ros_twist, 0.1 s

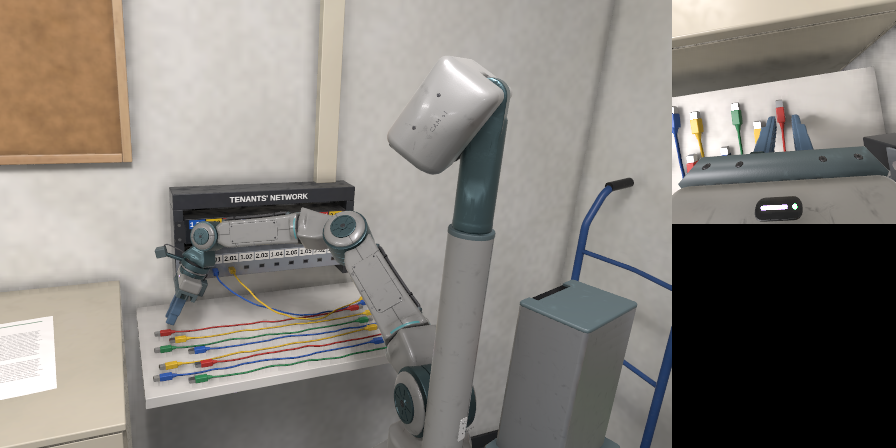R 718 201 46, 14 40 -90, 94 -34 0, 22. Base. Camera -416 627 660, 74 -61 -30, -62 -78 5

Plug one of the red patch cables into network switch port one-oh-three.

twist: {linear: {x: -0.004, y: 0.015, z: -0.026}, angular: {x: 0.00, y: 0.00, z: 0.05}}
gripper: {position: 0.022}
cmd_vel: {linear: {x: 0.000, y: 0.000}, angular: {z: 0.00}}
